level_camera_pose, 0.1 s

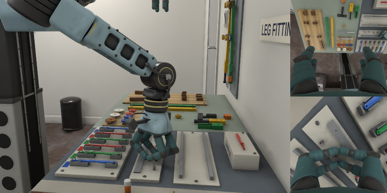R 15 320 646, -6 100 -6, -71 0 71, 0, tips 19 -7 109, 19 7 108, -19 8 109, -19 -8 109. L 59 -93 1084, 0 100 0, -13 0 -99, 112, tips 19 66 131, 19 -66 131, -19 -66 131, -19 66 131. Base. Camera 316, 0 23 97, 100 1 0
R504580411494600494429500571000t500500500i500500500m500500500r500500500 L515477521500600500487500401112t500500500i500500500m500500500r500500500 B500500500

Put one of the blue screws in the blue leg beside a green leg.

R503576411494600494429500570000t500501500i500499499m500497498r500502498
